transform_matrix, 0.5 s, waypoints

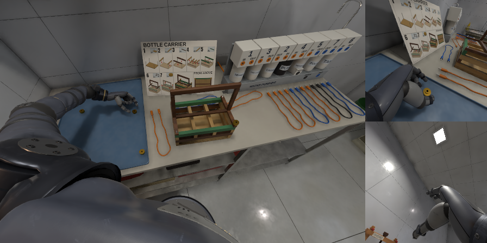R 418 18 907, 98 20 -2, 1 6 100, 96, tips 15 -12 123, 21 106 124, 4 106 125, -13 107 122, -28 104 102. L 468 501 42, -11 -70 -70, -99 15 0, 25, tips 15 -19 124, 15 -75 126, 6 -43 75, -10 -40 66, -21 -39 59. Base. Head 25 55. Camera 116 30 644, 52 24 -82, 42 -91 0
right matrix: -0.196 0.009 0.981 0.418 0.979 0.055 0.195 0.018 -0.052 0.998 -0.019 0.907; gripper: 0.096; thumb: 0.015 -0.012 0.123; index: 0.021 0.106 0.124; middle: 0.004 0.106 0.125; ring: -0.013 0.107 0.122; little: -0.028 0.104 0.102
left matrix: -0.110 -0.988 -0.108 0.468 -0.694 0.154 -0.704 0.501 0.712 -0.003 -0.702 0.042; gripper: 0.025; thumb: 0.015 -0.019 0.124; index: 0.015 -0.075 0.126; middle: 0.006 -0.043 0.075; ring: -0.010 -0.040 0.066; little: -0.021 -0.039 0.059
base: 0.000 0.000 0.000
head: 0.429 0.961

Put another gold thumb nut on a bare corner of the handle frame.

left matrix: -0.108 -0.988 -0.111 0.467 -0.699 0.154 -0.698 0.500 0.707 0.002 -0.707 0.016; index: 0.015 -0.074 0.126; ring: -0.011 -0.040 0.066
head: 0.431 0.959
